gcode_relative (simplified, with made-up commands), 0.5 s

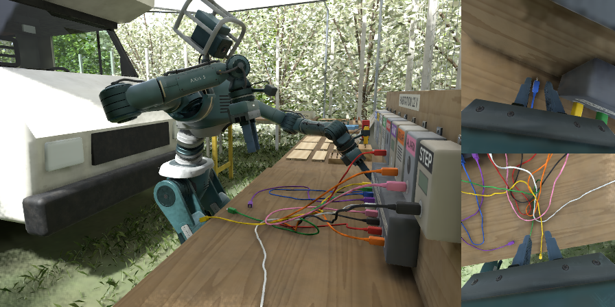R 327 -382 232, 22 1 -98, -1 -100 -1, 28. L 648 46 69, 60 10 -79, 18 -98 1, 28. Base. Camera 550 -1180 368, -33 93 -18, 94 34 -2

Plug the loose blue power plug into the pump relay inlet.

T2 G91 G1 X-1.1 Y-2.5 Z-55.2 A0.1 B0.0 C-0.2 S27.7
